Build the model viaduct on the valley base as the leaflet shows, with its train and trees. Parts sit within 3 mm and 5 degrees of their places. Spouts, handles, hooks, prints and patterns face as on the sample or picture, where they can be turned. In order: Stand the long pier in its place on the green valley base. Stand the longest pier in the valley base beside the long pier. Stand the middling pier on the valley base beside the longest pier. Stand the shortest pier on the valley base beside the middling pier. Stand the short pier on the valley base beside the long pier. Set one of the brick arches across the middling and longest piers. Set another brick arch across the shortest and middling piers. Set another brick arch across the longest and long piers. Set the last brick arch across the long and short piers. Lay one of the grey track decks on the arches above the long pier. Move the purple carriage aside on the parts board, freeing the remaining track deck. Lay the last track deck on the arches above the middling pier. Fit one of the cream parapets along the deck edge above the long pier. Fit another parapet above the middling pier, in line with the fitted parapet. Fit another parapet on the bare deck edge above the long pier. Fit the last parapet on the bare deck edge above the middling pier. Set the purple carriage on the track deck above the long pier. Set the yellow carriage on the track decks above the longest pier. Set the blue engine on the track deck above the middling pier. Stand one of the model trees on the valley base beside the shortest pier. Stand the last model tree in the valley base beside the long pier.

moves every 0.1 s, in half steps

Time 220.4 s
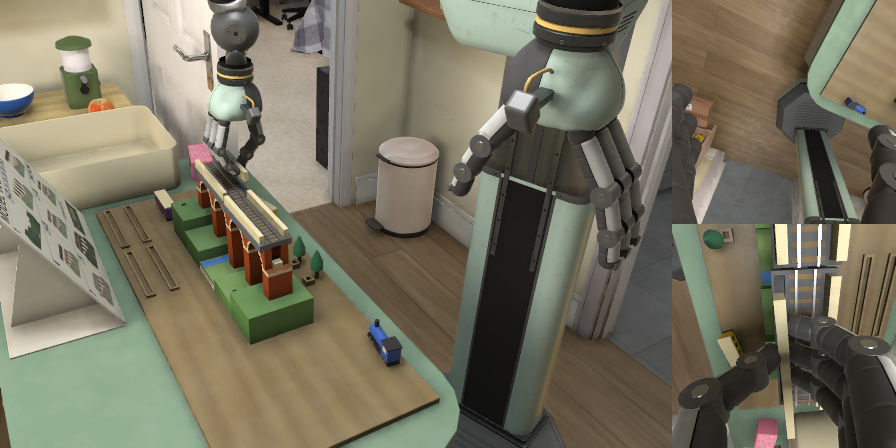C532 R461631509495600498415495447002t500490644i523509646m500510646r477509647e453533579 L548570371500600500423500564126t500576645i523426647m500426647r477426647e617482397

R511516489
R506512495
R503506500t500518491i500488495
hold
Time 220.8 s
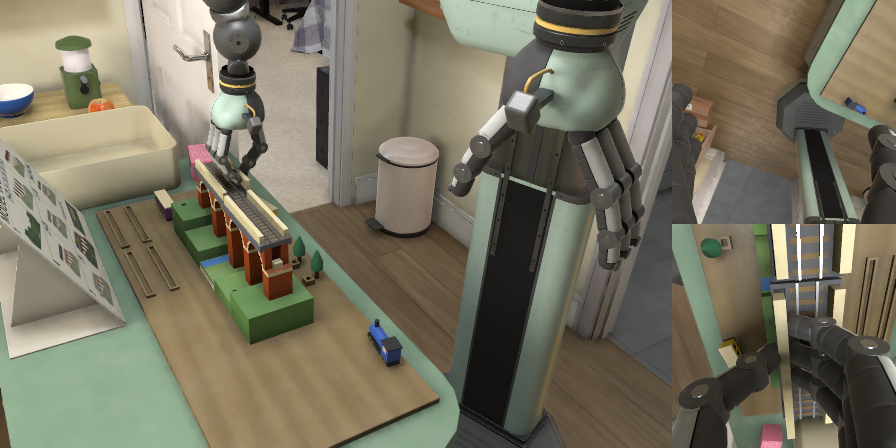C532 R462633508496600498414495449002t500490644i523509646m500509646r477509647e452534576 L548570371500600500423500564126t500576645i523426647m500426647r477426647e617482397

hold
hold
R503502500499502502500
R503504500500504503500
R503506500
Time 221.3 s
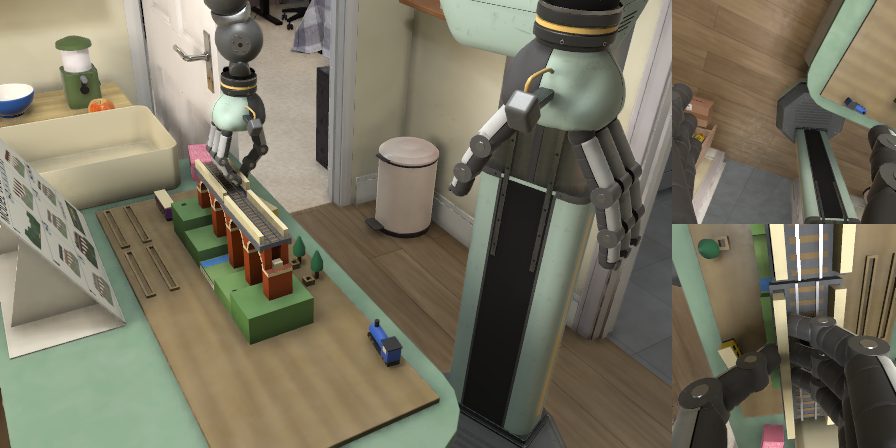C532 R462634508494600498414494450002t500490644i523509646m500509646r477509647e452534576 L548570371500600500423500564126t500576645i523426647m500426647r477426647e617482397

R503504500
R503504500
R502504501
R502502501
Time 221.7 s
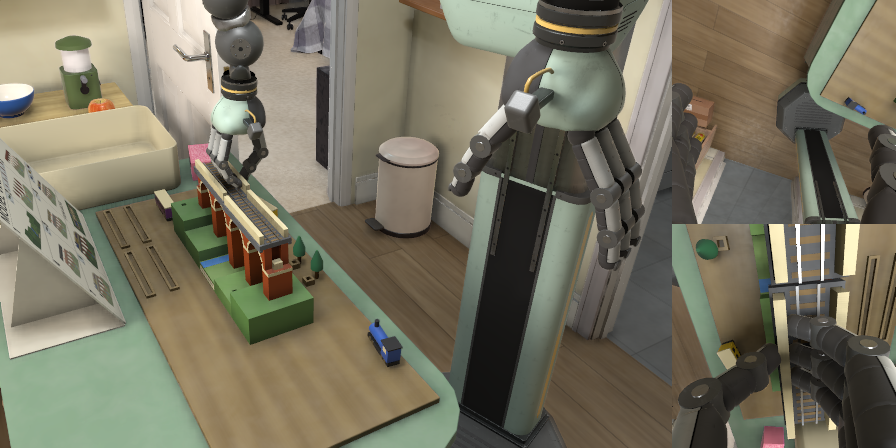C532 R462635508494600498414494450002t500490644i523509646m500509646r477509647e451534575 L548570371500600500423500564126t500576645i523426647m500426647r477426647e617482397

R502500501
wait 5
R503500502
hold
hold
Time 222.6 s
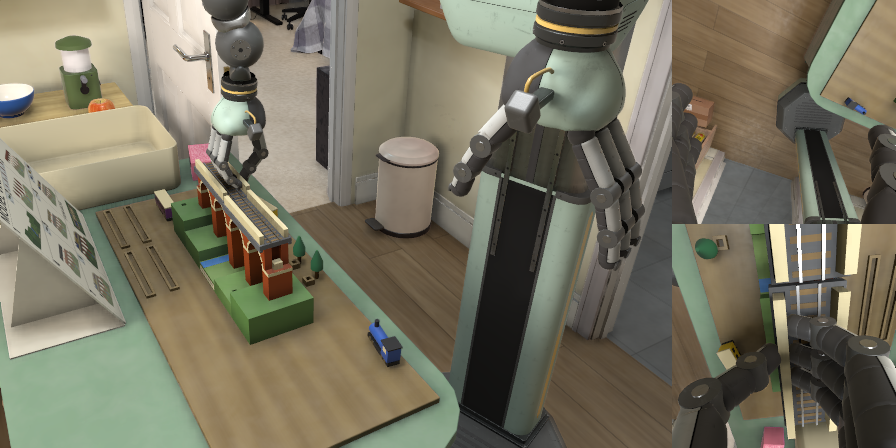C532 R462636508494600498414494450002t500490644i523509646m500509646r477509647e452535575 L548570371500600500423500564126t500576645i523426647m500426647r477426647e617482397

hold
Rt500509497i500494498m500494498r500494498
Rt500499500i500499500m500499500r500499500
Ri500501500m500501500r500501500
hold
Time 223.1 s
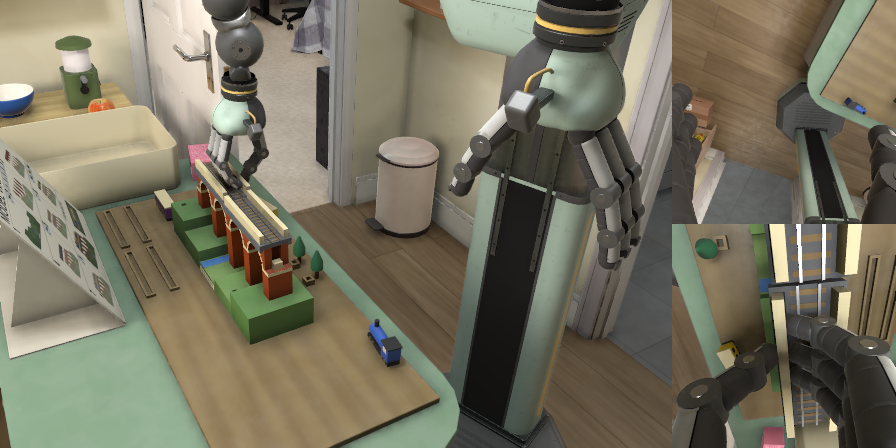C532 R462636508494600498414494450005t500487645i523510647m500510646r477510647e452535575 L548570371500600500423500564126t500576645i523426647m500426647r477426647e617482397

Rt500500499i500501499m500501499r500501499
Ri500501500m500501500r500501500
Rt500496500i500505500m500504500r500505500
Rt500496500i500504500r500504500
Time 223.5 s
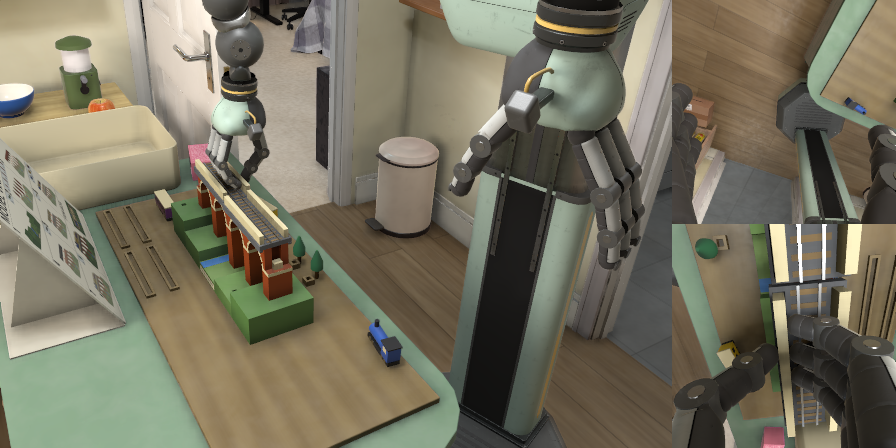C532 R462636508494600498414494450008t500487645i523512647m500512646r477512647e452535575 L548570371500600500423500564126t500576645i523426647m500426647r477426647e617482397

hold
Rt500499500m500501500
R503494500
R502484501
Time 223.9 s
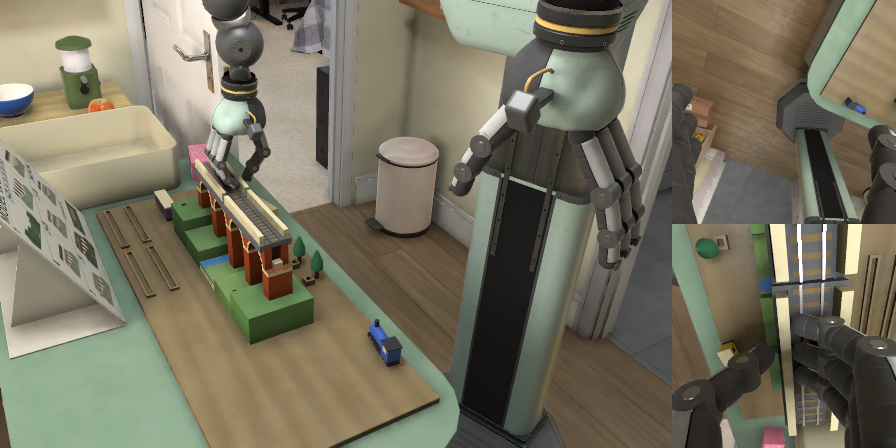C532 R462635508494600498414494450013t500484645i523515646m500515646r477515647e452535575 L548570371500600500423500564126t500576645i523426647m500426647r477426647e617482397

R502478501i500501500r500501500
R503478500t500499500m500501500
R503484500
hold
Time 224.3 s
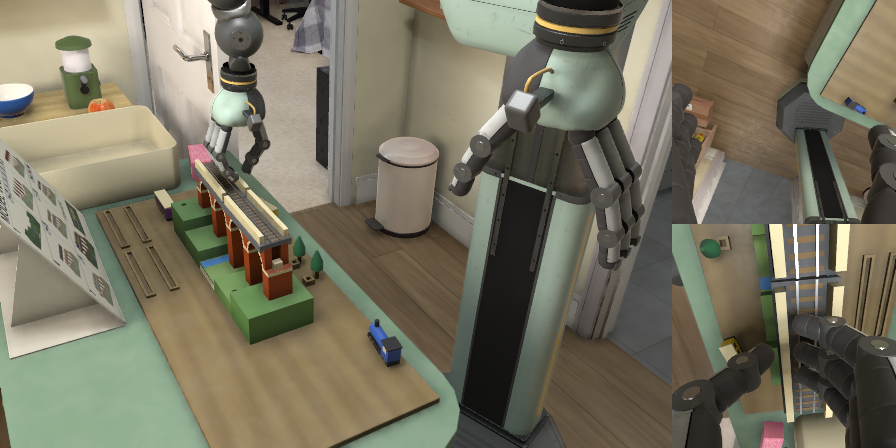C532 R462632508494600498414494450014t500483645i523516646m500515646r477516647e452533576 L548570371500600500423500564126t500576645i523426647m500426647r477426647e617482397

hold
hold
R503490500500498500500t500496500i500504500m500504500r500504500
R504482498500496500500t500493500i500507500m500507500r500507500
R505484494500488500500t500490500i500510500m500510500r500510500
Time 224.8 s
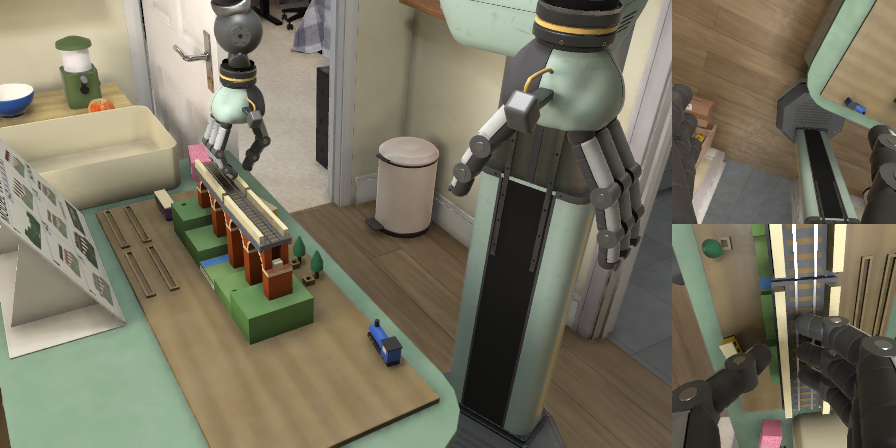C532 R462630508495600498414494449021t500480645i523519646m500519646r477519647e452533576 L548570371500600500423500564126t500576645i523426647m500426647r477426647e617482397

R507490490500480500500t500488500i500511500m500511500r500511500
R507494488500472500500t500487500i500512500m500512500r500512500
R506494489500466500500t500487500i500512500m500512500r500512500
R504496491500464500500t500487500i500512500m500512500r500512500e494492491
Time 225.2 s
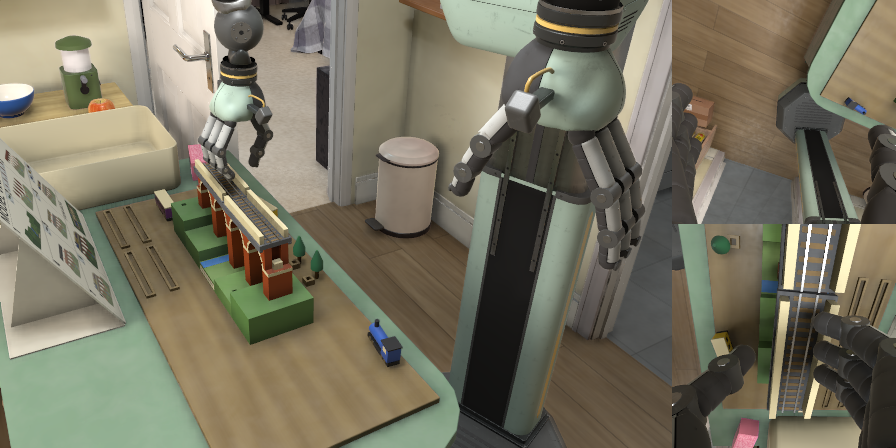C532 R463628505495600497426495433047t500467645i523532647m500532646r477532647e451533575 L548570371500600500423500564126t500576645i523426647m500426647r477426647e617482397

R507496490500462500500i500509500m500509500
R507494490501462498500
R507496490501462498500
R504498491500462500500
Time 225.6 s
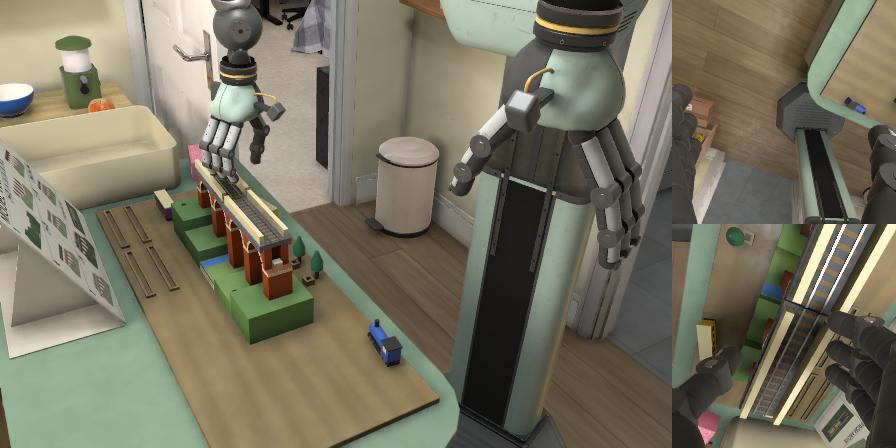C532 R464628503497600497448495415064t500458645i523540647m500540646r477540647e451532573 L548570371500600500423500564126t500576645i523426647m500426647r477426647e617482397

R504498491500462500500r500501500
R506496489501462498500
R506496489500462500500
R506496489500462500500
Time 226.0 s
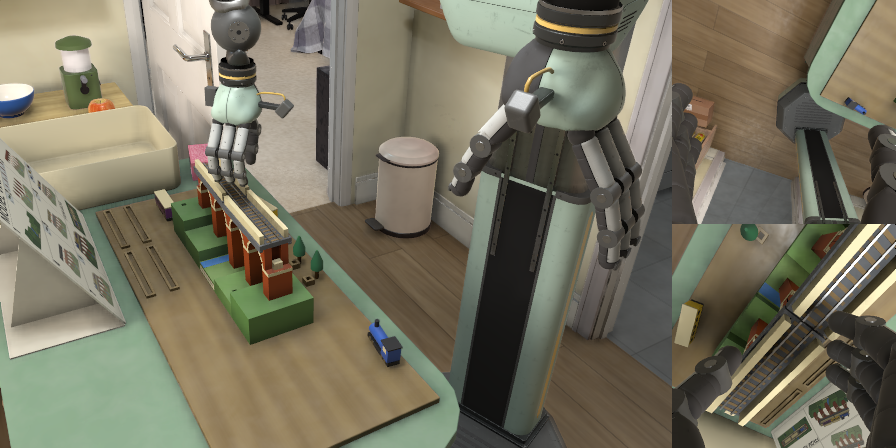C532 R464628500499600496475496403065t500458645i523541647m500541646r477541647e450532571 L548570371500600500423500564126t500576645i523426647m500426647r477426647e617482397

R507496490500462500500
R506498489500464500500
R506498489500464500500e493494482
R506498489502462501500e494490478
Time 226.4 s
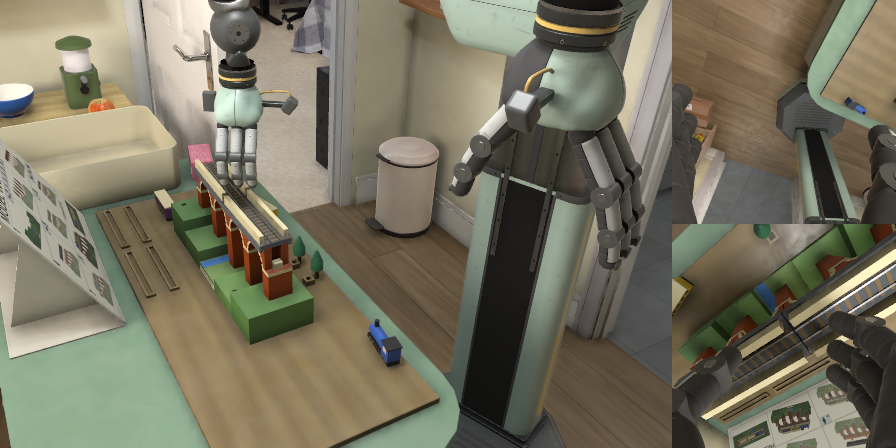C532 R465627498500600496503496400065t500458645i523541647m500541646r477541647e449531568 L548570371500600500423500564126t500576645i523426647m500426647r477426647e617482397

R506498489502462501500
R507498490501462498500
R504496491500462500500
R504498491500462500500
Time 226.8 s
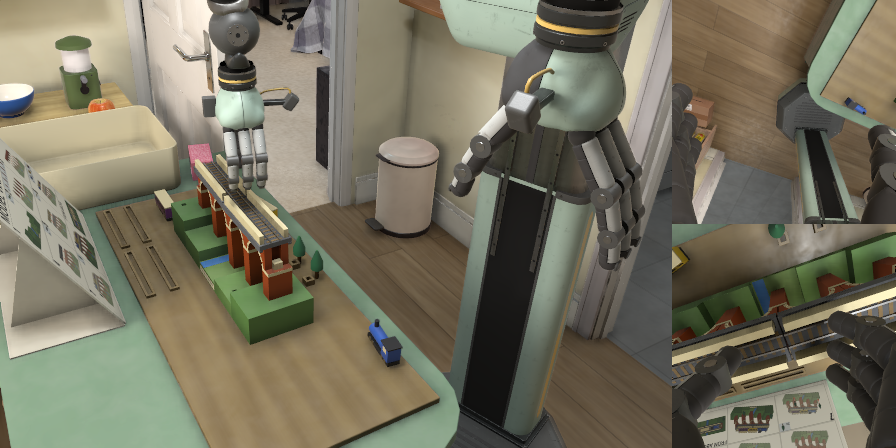C532 R466627496501600497532497405065t500458645i523541647m500541646r477541647e448530565 L548570371500600500423500564126t500576645i523426647m500426647r477426647e617482397

R507498490500462500500
R507498490502462501500
R506498489502462501500
R506498489500462500500
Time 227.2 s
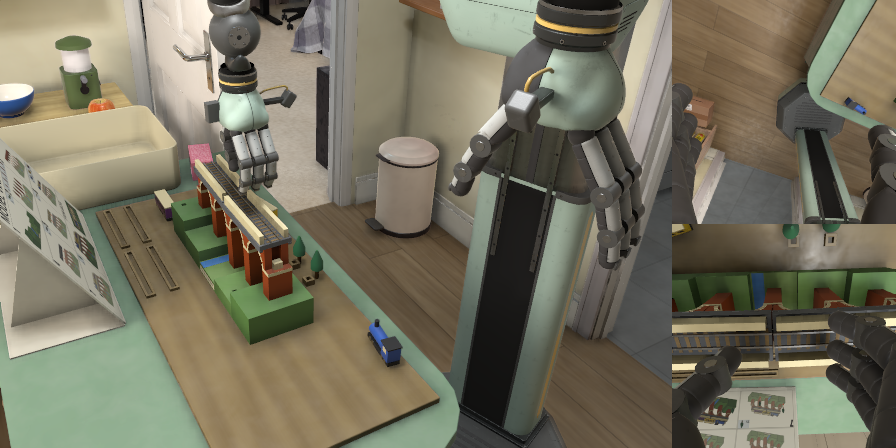C532 R467627493502600498558497419065t500458645i523541647m500541646r477541647e448530561 L548570371500600500423500564126t500576645i523426647m500426647r477426647e617482397

R506498489500464500500
R506498489500462500500e497492478
R506500489502462501500
R506498489500462503500
